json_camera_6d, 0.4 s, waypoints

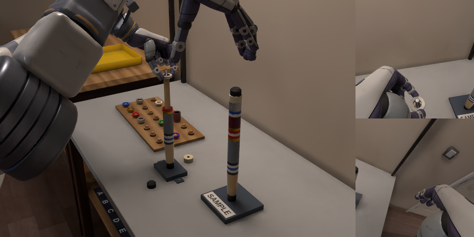R 54 -106 660, 3 90 44, 98 -11 16, 96, tips 15 -12 123, 21 106 124, 4 106 125, -13 107 122, -28 104 102. L -30 -122 1089, 33 94 2, -79 29 -55, 13, tips 15 -27 124, 15 -64 126, 6 -45 62, -10 -43 56, -22 -42 50. Base. Camera 1424, -3 -90 -44
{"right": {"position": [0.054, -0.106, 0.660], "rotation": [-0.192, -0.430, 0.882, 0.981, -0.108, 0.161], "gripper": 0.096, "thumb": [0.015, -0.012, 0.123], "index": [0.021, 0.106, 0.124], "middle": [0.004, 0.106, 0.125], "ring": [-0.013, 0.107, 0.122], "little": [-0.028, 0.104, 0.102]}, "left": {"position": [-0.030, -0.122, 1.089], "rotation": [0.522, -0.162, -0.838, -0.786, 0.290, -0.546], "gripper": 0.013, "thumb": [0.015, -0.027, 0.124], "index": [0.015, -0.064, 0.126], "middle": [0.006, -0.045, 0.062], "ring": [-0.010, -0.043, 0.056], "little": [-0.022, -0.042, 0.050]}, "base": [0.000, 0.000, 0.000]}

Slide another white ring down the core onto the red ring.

{"right": {"position": [0.053, -0.106, 0.660], "rotation": [-0.192, -0.430, 0.882, 0.981, -0.108, 0.160], "gripper": 0.096, "thumb": [0.015, -0.012, 0.123], "index": [0.021, 0.106, 0.124], "middle": [0.004, 0.106, 0.125], "ring": [-0.013, 0.107, 0.122], "little": [-0.028, 0.104, 0.102]}, "left": {"position": [-0.028, -0.068, 1.115], "rotation": [0.520, -0.162, -0.838, -0.787, 0.291, -0.544], "gripper": 0.000, "thumb": [0.016, -0.042, 0.120], "index": [0.017, -0.049, 0.121], "middle": [0.006, -0.045, 0.063], "ring": [-0.010, -0.044, 0.055], "little": [-0.021, -0.041, 0.051]}, "base": [0.000, 0.000, 0.000]}
